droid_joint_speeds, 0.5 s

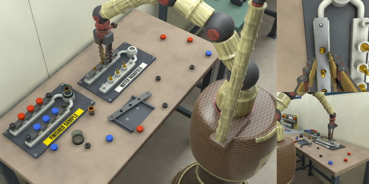R joints -10 36 24 71 1 49 -86, 711 128 951, 0 1 -100, -99 -10 0, 27. Torso joints 282. Base. Camera -358 1042 2297, 44 -48 -76, -74 -67 0

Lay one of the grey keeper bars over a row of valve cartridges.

[0.00, 0.01, 0.00, -0.01, -0.01, -0.01, 0.01, 0.69, 0.000, 0.000, 0.000, 0.000]
